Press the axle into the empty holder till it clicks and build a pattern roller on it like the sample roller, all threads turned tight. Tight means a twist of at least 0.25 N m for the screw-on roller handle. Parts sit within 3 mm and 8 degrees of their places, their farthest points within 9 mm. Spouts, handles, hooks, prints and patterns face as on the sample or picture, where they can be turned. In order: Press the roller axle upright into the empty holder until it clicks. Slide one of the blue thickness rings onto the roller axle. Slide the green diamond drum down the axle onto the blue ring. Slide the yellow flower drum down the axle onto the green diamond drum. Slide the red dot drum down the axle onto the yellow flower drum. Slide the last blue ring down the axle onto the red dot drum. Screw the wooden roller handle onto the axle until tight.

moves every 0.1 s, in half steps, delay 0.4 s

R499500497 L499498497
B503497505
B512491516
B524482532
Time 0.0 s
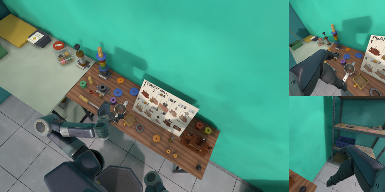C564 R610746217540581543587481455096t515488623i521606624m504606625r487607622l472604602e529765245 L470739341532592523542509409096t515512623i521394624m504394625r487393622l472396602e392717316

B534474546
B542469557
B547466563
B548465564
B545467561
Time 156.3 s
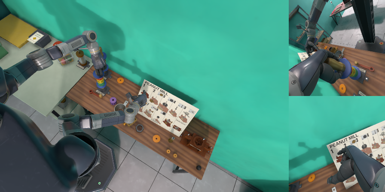C564 R507751378475565572594501533062t515495624i515599626m506544574r490540566l479539560e422702311 L443745416502600501463500593024t516473623i524431625m506437624r490457556l478458551e381683390

hold
hold
L499496494502504501500t498472489i497520493m500509496
L497494493503506499500t498490498i499507499m500503499
Lt500501500i500499500m500499500
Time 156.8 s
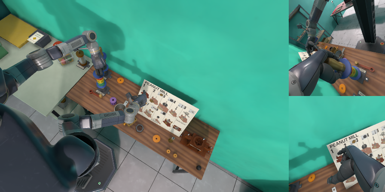C564 R507751378475565572594501533062t515495624i515599626m506544574r490540566l479539560e423702311 L443745416502600500462501592024t516473623i524431625m507437624r490457556l478458551e381683389

L498492496499504502500t499502500i500498500m500497500
L498482496t499502499i500497500m500496500
L499470494501498503500t500503500i500496500m500496500
L501454491500488504500t499511500i500489500m500487500r500502503l501502502
L503444488497478505500t499518501i500482500m500480501r500503504l500501503
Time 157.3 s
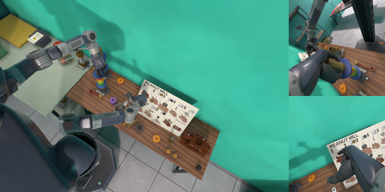C564 R507751378475565572595501533062t515495624i515599626m506544574r490540566l479539560e423702311 L443745415502600501464500593029t517476624i524429626m506435624r490457556l478458551e382683390

L494442480496474507500t499523501i500477500m500475501r500502507l501502506
L482446468496474507500t500520500i499482499m500479500l500501503
L464448456496472507500i499491499r500500504l501502503e432522495
L447448448496472507500l501501503
L447452448494474506500r500500502
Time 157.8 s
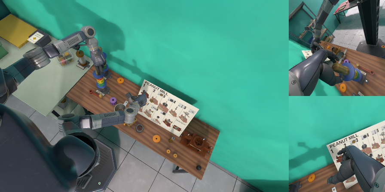C564 R507751378475565572594501533062t515495624i515599626m506544574r490540566l479539560e423702311 L442733413497600499452500588067t515494625i524410626m507413626r490460560l478460554e376683391

L456458454494474506500r500500502
L472466466494478506500
L484474476495484504500
L495486485
L500494493499498502500
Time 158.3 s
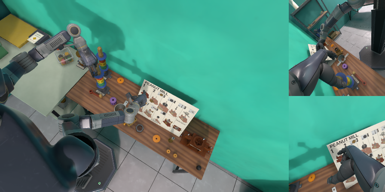C564 R507751378475565572594501533062t515495624i515599626m506544574r490540566l479539560e423702311 L430720401493600494431500573090t515506624i523401625m507401625r490460565l479461559e357690387

L499498497
hold
hold
hold
hold
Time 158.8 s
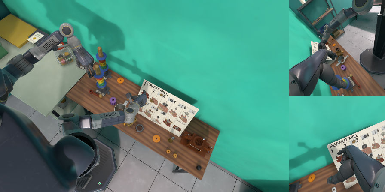C564 R507751378475565572595501533062t515495624i515599626m506544574r490540566l479539560e423702311 L428716398491599491426500567090t515506624i523401625m507401625r490460566l479461559e355691386

hold
hold
hold
hold
hold
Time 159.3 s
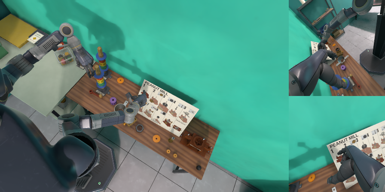C564 R507751378475565572595501533062t515495624i515599626m506544574r490540566l479539560e423702311 L428716398491599491426500567090t515506624i523401625m507401625r490460566l479461559e355691386

hold
hold
hold
hold
hold
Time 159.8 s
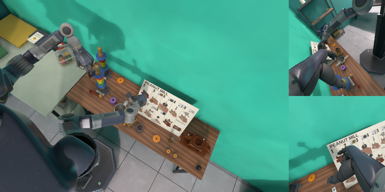C564 R507751378475565572594501533062t515495624i515599626m506544574r490540566l479539560e423702311 L428716398491599491426500567090t515506624i523401625m507401625r490460566l479461559e355691386

done
